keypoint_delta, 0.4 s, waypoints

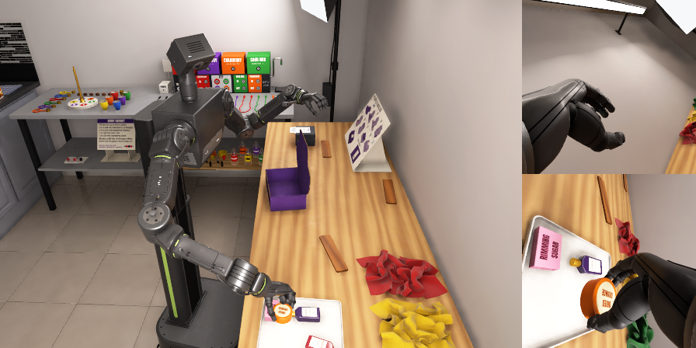R 35 924 797, 26 93 -27, 72 0 70, 52, tips 13 4 105, 20 68 105, 5 67 105, -8 34 48, -18 34 44. L 231 656 1633, 46 57 -68, -32 82 48, 32, tips 12 -18 104, 18 -61 105, 4 -62 105, -11 -62 102, -23 -64 91. Base. Camera 1037, -2 51 86, 100 3 0

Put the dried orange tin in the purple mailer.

R501498535515500511490499495t500516500i499494500m500493499r500500500l500501500 L499500500500501501500501500t500500500i500500500m500501500l500500500 B500500500
